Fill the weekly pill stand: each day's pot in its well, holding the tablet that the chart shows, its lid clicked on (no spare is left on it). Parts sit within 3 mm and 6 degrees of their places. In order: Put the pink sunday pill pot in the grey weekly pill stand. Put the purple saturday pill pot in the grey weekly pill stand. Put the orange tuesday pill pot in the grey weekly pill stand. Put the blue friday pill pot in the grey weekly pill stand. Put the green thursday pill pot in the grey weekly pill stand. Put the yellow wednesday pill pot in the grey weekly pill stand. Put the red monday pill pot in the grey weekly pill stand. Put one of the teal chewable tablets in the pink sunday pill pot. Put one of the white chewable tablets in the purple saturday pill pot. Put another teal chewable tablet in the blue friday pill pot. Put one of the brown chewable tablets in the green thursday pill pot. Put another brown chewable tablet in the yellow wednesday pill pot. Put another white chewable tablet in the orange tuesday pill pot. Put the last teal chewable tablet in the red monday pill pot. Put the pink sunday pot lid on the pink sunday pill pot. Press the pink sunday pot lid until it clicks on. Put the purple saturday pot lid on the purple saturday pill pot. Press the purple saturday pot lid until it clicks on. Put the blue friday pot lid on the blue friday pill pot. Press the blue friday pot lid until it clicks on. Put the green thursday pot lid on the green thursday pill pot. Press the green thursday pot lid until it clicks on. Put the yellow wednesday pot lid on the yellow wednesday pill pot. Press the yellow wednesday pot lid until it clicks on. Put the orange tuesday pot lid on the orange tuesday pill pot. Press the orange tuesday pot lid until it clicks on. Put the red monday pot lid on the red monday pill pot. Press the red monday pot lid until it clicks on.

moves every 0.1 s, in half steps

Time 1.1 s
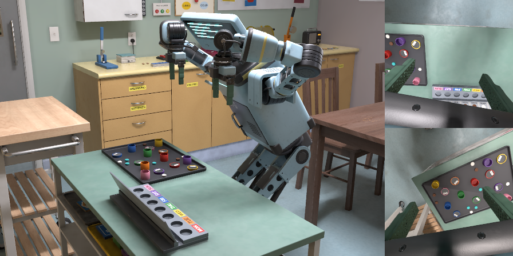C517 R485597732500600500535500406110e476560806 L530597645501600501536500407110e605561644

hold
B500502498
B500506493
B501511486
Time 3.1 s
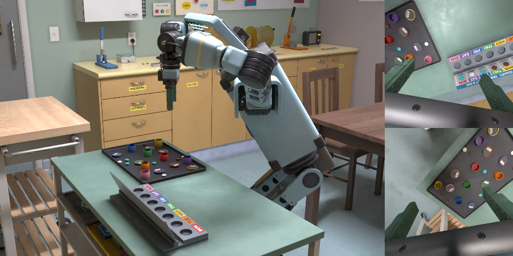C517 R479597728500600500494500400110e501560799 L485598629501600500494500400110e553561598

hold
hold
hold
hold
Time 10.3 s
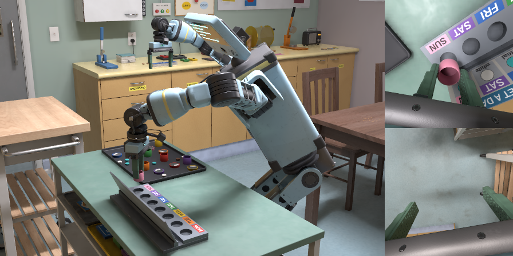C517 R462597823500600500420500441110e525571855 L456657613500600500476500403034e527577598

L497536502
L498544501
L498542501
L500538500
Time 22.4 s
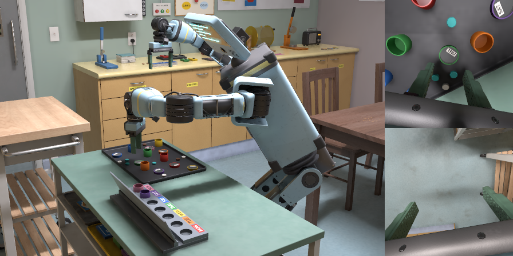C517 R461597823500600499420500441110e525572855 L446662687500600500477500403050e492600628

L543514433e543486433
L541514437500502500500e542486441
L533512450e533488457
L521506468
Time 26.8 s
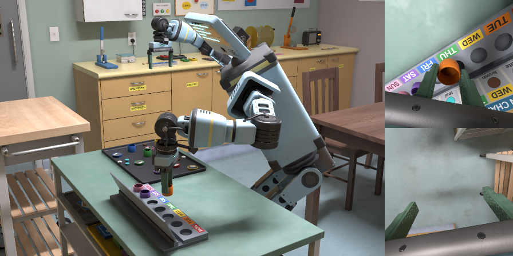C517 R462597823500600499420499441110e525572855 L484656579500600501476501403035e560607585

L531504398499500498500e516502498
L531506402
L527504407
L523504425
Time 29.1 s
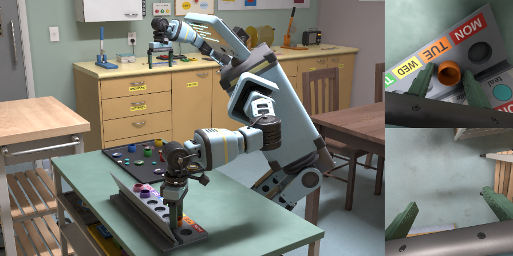C517 R462597823500600500420500441110e525572855 L491671553500600500476500403050e561608585

L500482500
L500460503
L498436511
L496424525
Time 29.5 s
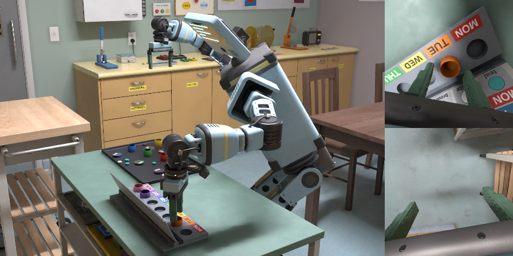C517 R462597823500600500420500441110e525572855 L491663554500600500476500403050e561608585

L489436554
L484456582
L481468594
L483478590e499494498
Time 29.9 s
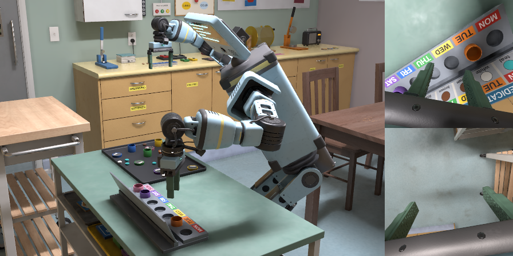C517 R462597823500600500420500441110e525572855 L488652569500600500476500403050e562609585

L488484572e497492500
L490490551e494492499
L494494526
L499500508
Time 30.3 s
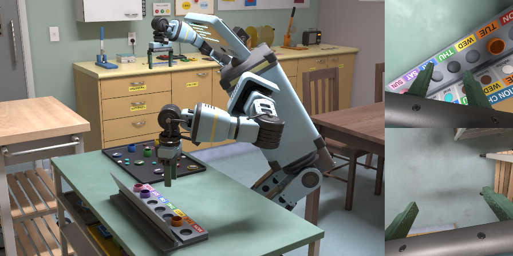C517 R462597823500600500420500441110e525572855 L486649581500600500476500403050e561607585

hold
hold
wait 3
L498500501
L498502504
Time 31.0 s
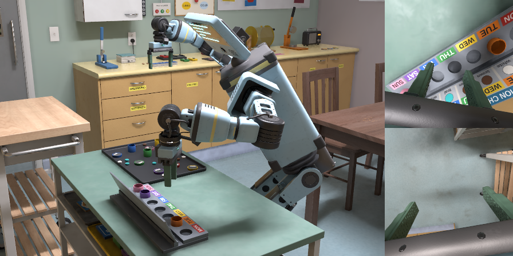C517 R462597823500600500420500441110e525572855 L486649581500600500476500403050e561607585

L499502506501498502500
L497504507
L497504507503500500500
L496504508e494506502
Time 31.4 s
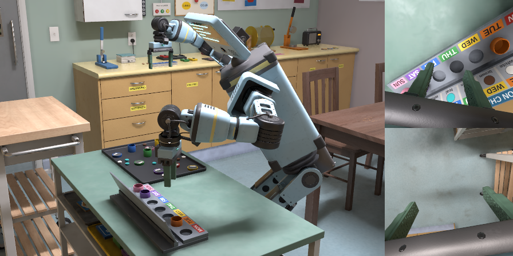C517 R462597823500600500420500441110e525572855 L485650582500600501477501403050e561607585

L497504510e494508502
L495504511e495508503
L496504512503500500500e496504501
L496504512e494504502
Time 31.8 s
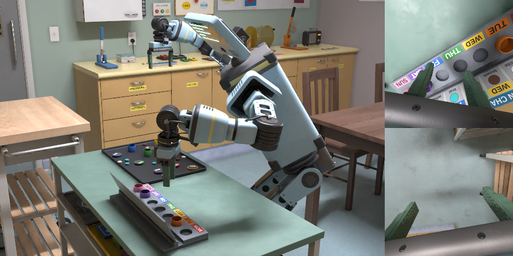C517 R462597823500600500420499441110e525572855 L484651585500600502476502403050e560609585

L496506515e494508502
L493504515503500500500e491506501
L494506516e491504501
L493506517503500500500e494506502
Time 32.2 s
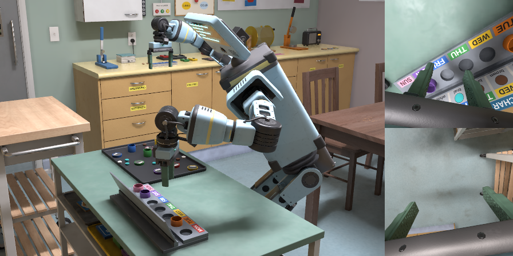C517 R462597823500600500420500441110e525572855 L483652588500600504476504403050e559610585

L492504520e491506501
L492504520503500500500e491504501
L492504520e491502501
L491502519503502500500e490506503
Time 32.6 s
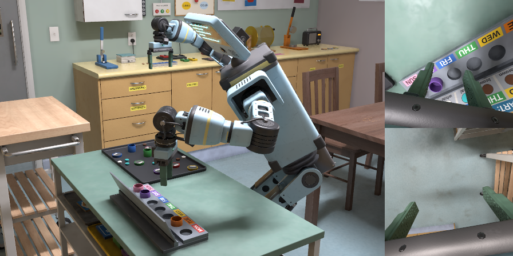C517 R462597823500600500420500441110e525572855 L481653592500600506476505403050e557611585

L491502521e487504502
L491502521e487504502
L492502523502500499500e487504502
L492500523e487504502
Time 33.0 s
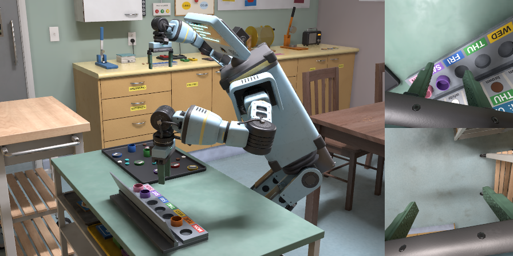C517 R462597823500600500420500441110e525572855 L479653597500600507475507403050e555612585

L491500521503502500500e487502502
L491500521e491500501
L492498523e491500501
L492498523e487500502
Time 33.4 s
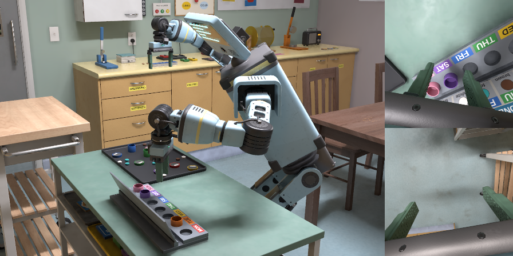C517 R462597823500600500420500441110e525572855 L478653601500600508475508404050e553612586

L492498520500502500500e487500502
L492496520e491500501
L492496520e491498501
L494496519e491496501
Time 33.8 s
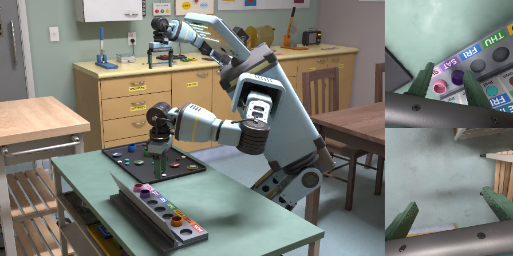C517 R462597823500600500420500441110e525572855 L476653606500600508474507404050e550612586

L495496518498500501500e491494501
L495494518e491494501
L494494516e487492502
L496494515499500498500e487492502
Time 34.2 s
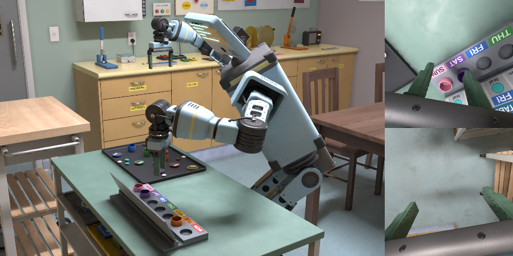C517 R462597823500600500420500441110e525572855 L475652610500600507474506404050e548610586

L498494514497500500500e491494501
L498494514e493490500
L498494511498500501500e496492501
L497492510498500501500e493492500
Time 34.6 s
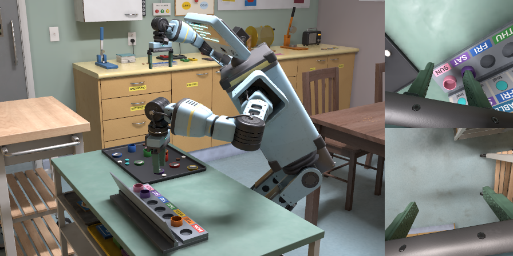C517 R462597823500600500420500441110e525572855 L474650612500600505474505404050e547609587

L499496508e496494501
L499494508497500500500e494492499
L501494509e496494501
L500494507498498501500e496494501
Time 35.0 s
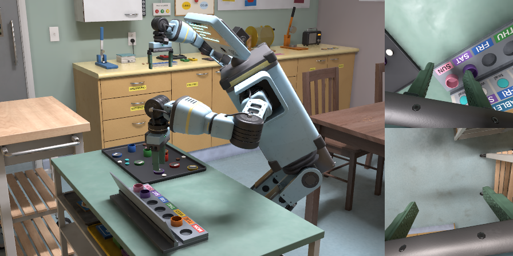C517 R462597823500600500420500441110e525572855 L474649614500600503474503404050e545607587

L500496507e497494500
L499496506497498500500e494492499
L501496504e497492500
L501496504e499494498
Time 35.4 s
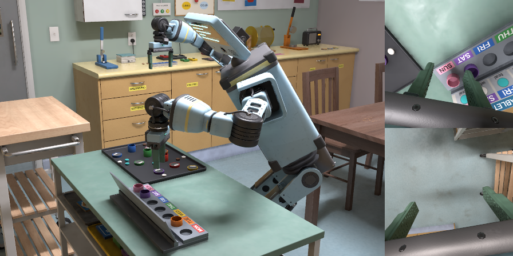C517 R462597823500600500420500441110e525572855 L474648616500600502475502403050e545606587

L502496503e500496500
L502496503498500501500e500498500
L501496502498498501500e499496498
L501498502e499494498
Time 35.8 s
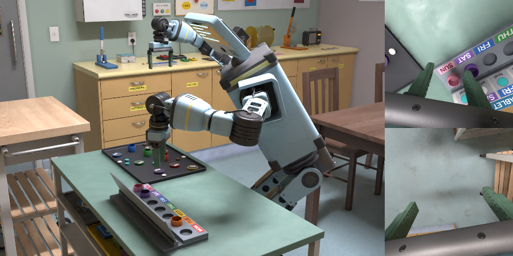C517 R462597823500600500420500441110e525572855 L475647616500600501475501403050e545605587

Le498496501
L501498502499500498500
hold
hold
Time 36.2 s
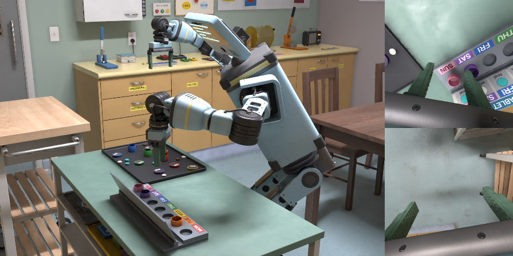C517 R462597823500600500420500441110e525572855 L475647617500600500476500403050e545605587

hold
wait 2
L492502520
L484504543e469500508
L475506572e449498514
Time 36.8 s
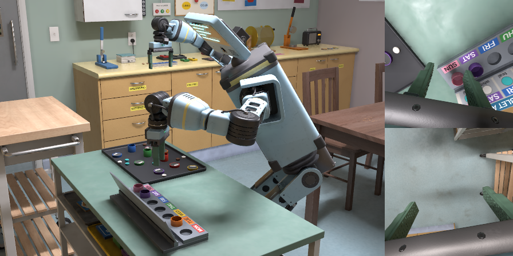C517 R462597823500600500420500441110e525572855 L473647621501600500476500403050e541605588

L467508592e430504525
L462510603
L461510604
L460510607501498502500
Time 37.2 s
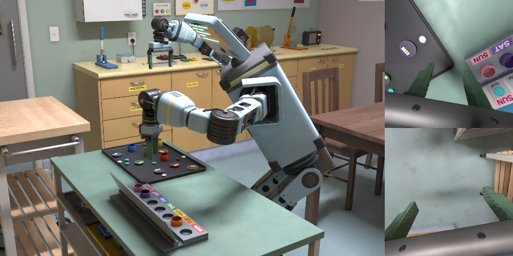C517 R461597823500600500420500441110e525572855 L465649641501600500476500403050e525606594

L460512607
L462512605
L462512605
L461512604
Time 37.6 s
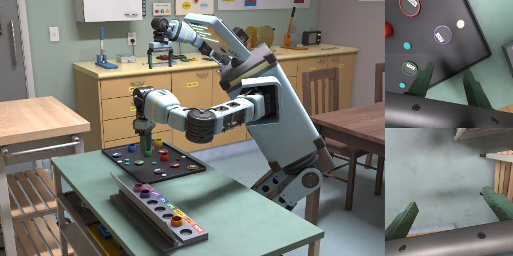C517 R462597823500600500420500441110e525572855 L457652664500600500477500403050e507609607

L462514603e431500578
L462514605
L460512607500500503500
L462516605
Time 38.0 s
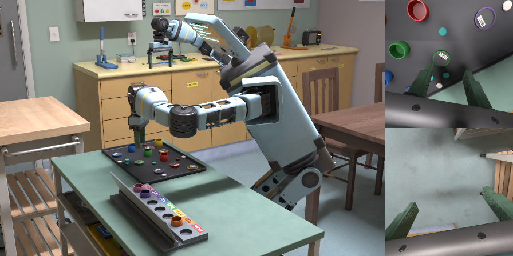C517 R462597823500600500420500441110e525572855 L449655687500600500477500403050e493610625

L461516604
L462518603
L462520603
L462522603e473500604
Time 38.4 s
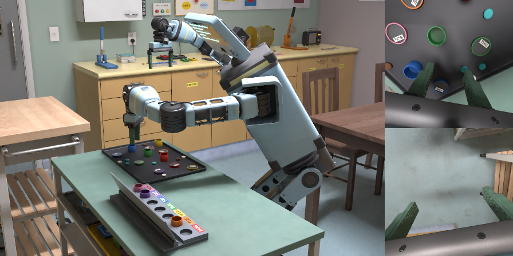C517 R462597823500600500420500441110e525572855 L440658709500600500477500403050e484612647

L464524594e481498601
L472526571
L482526544
L492516520
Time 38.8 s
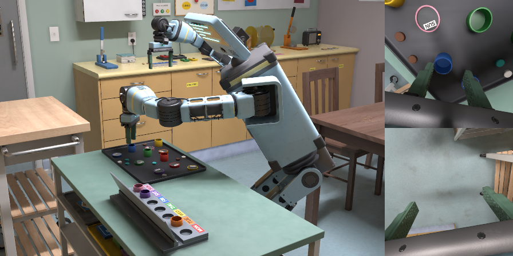C517 R462597824500600500420500441110e525572855 L435664725500600500477500403050e482613664

hold
hold
hold
L500516503
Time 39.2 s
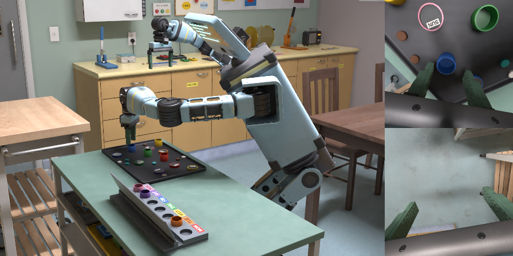C517 R462597823500600500420500441110e525572855 L434665726500600500477500403050e482613665

L500532507
L502538506
L501532502
L500520500
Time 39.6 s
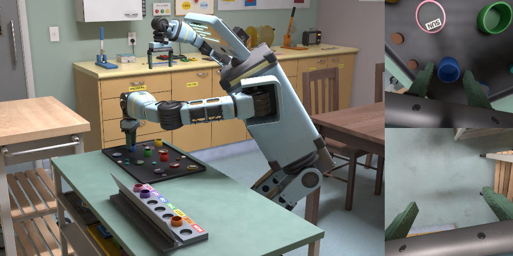C517 R461597823500600500420500441110e525572855 L434672727500600500477500403050e482617666

hold
hold
L500500500500500500481
hold
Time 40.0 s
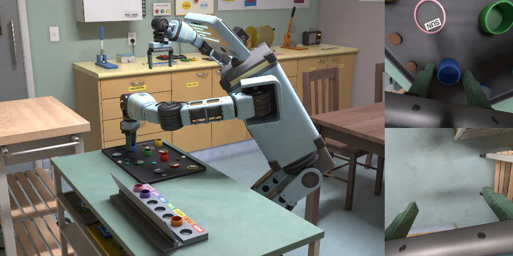C517 R462597823500600500420500441110e525572855 L434672727500600500477500403042e482617666

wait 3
L500500500500500500495
hold
hold
L500480500
L502458496
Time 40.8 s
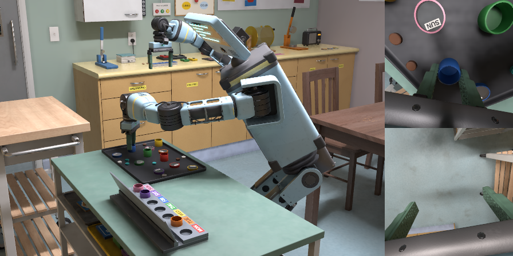C517 R461597823500600500420500441110e525572855 L434671727500600500477500403035e482617666

L507436475
L513432452e499462447
L519448423
L525472404
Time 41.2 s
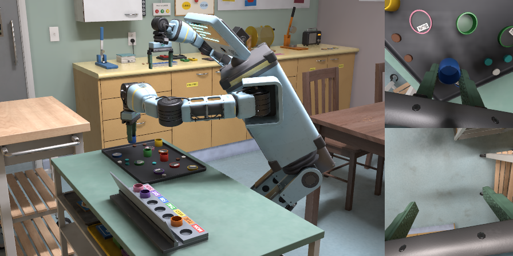C517 R462597823500600499420499441110e525572855 L437658717499600500477500403035e482610655

L527490393
L527494393
L527496393
L527496393e541494410
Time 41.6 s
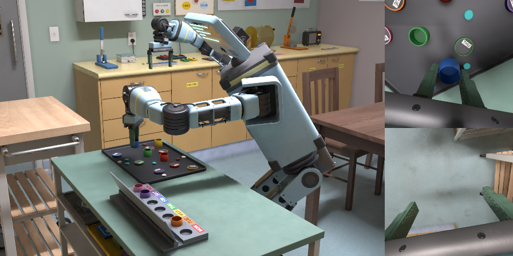C517 R462597823500600499420500441110e525572855 L443656694499600500477500403035e489612633

L529496392
L527496393
L527496393
L527498393499500498500
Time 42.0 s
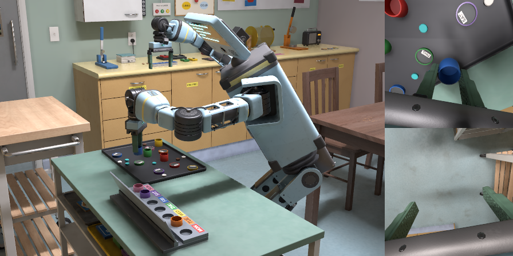C517 R462597823500600499420499441110e525572855 L449655671499600500477500403035e501611614

L527498393
L527500393e565492439
L527500393e569486442
L527500393
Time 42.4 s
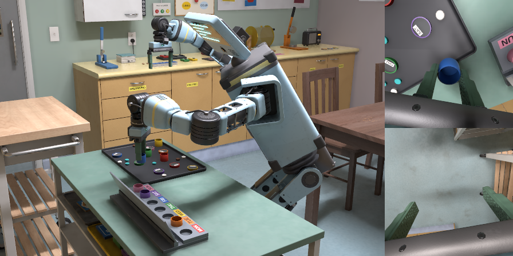C517 R462597823500600499420499441110e525572855 L455655648499600500477500403035e515609601

L527502393
L527502393
L527504393
L527504393
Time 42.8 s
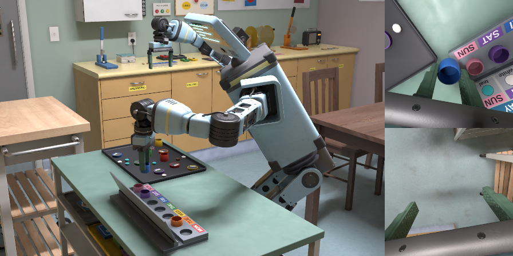C517 R462597823500600499420499441110e525572855 L460656625500600500477500403035e530608592

L526504391
L527504393
L528504394499500498500
L526504401
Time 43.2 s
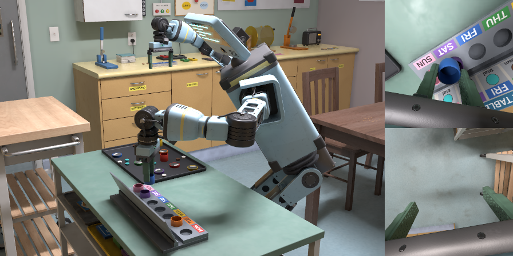C517 R462597823500600499420499441110e525572855 L466657602500600500477500403035e542607588

L521504422
L515504445
L506500474
L501500492
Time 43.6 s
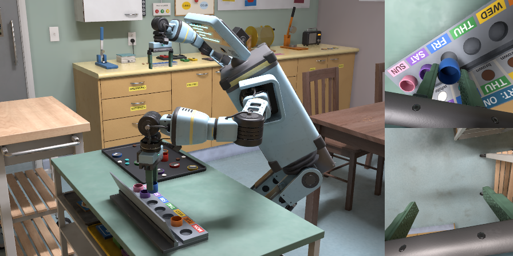C517 R462597823500600500420500441110e525572855 L470657589500600500477500403035e547606586

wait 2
L500500500
L500502500
L498518501
L497534502
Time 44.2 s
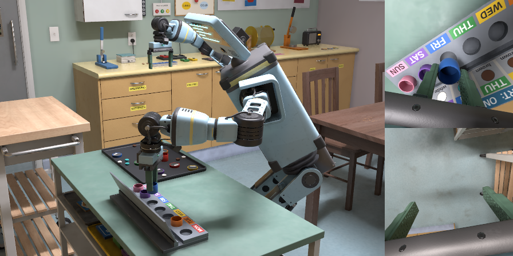C517 R462597823500600500420500441110e525572855 L469659589500600500477500403035e547606586

L497542500
L499542498
L500538500
L500530500
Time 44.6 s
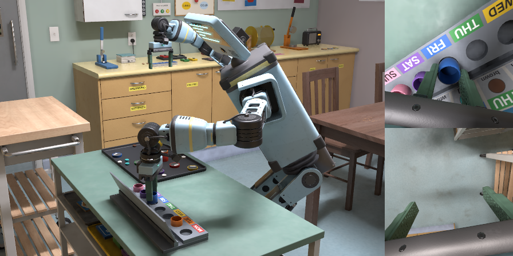C517 R462597823500600500420500441110e525572855 L469668589500600500477500403035e546607587

L500520500
L500512500500500500515
hold
L500502500
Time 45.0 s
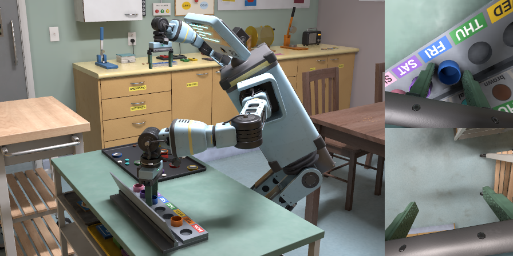C517 R462597823500600500420500441110e525572855 L469671589500600500477500403050e546608587

hold
hold
hold
L500480500
L499460506
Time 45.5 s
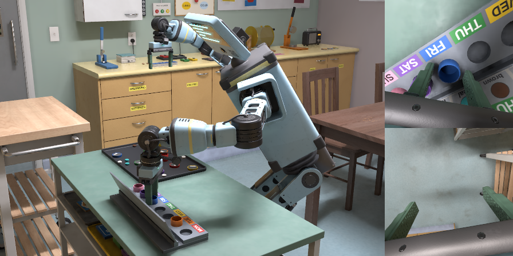C517 R461597823500600500420500441110e525572855 L469668589500600500477500403050e546608587

L495452535
L491460567e487494502
L486472595e475496506
L484484609e465500510
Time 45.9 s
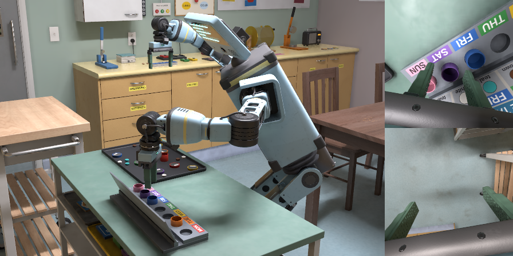C517 R462597823500600500420500441110e525572855 L467660605500600500477500403050e543606587

L486494615
L486494612
L486496612
L486496615
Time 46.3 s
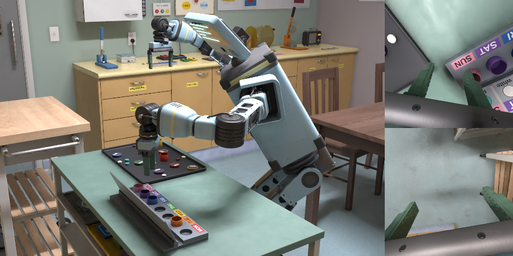C517 R462597823500600500420500441110e525572855 L464659629500600499477499403050e533608591

L484498616e436506531
L485500614
L486500612501500502500
L488502614
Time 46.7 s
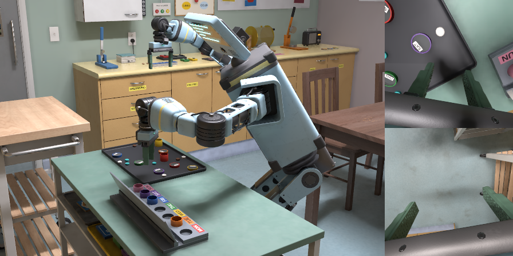C517 R461597823500600500420500441110e525572855 L461659654500600499477499403050e518610599

L486504612
L484504616e427508566
L485504614e432504570
L486506612e435506575
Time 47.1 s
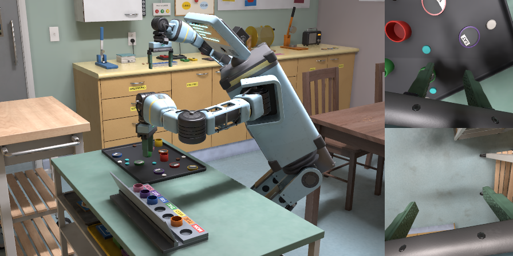C517 R461597823500600500420500441110e525572855 L458660678500600499477499403050e502612613

L488508611e442510578
L486506612e445510585
L485508611e450506589
L486512605e459506588
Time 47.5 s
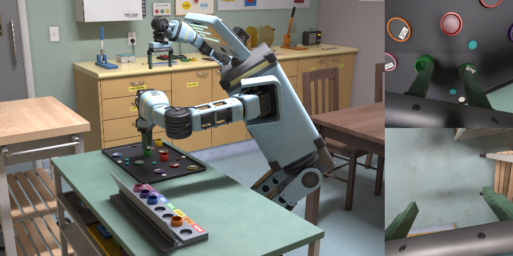C517 R462597823500600500420500441110e525572855 L455662702500600499477499403050e490614631

L490516580e472506568
L494518553
L497512524
hold
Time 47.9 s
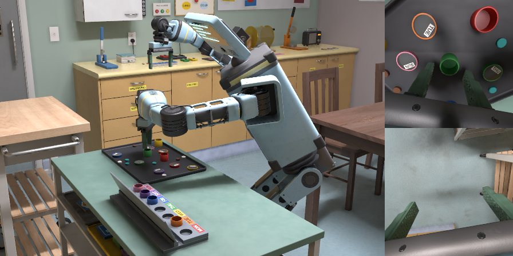C517 R461597823500600500420500441110e525572855 L454665712500600499477499403050e486615642

L500500500
hold
L500504500
L499516498
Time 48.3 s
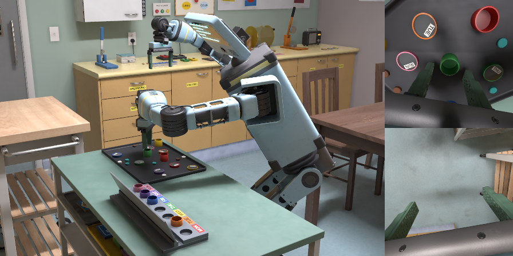C517 R462597823500600500420500441110e525572855 L454665712500600500477500403050e486616642

L499530496
L500536497
L500532500
L500520500
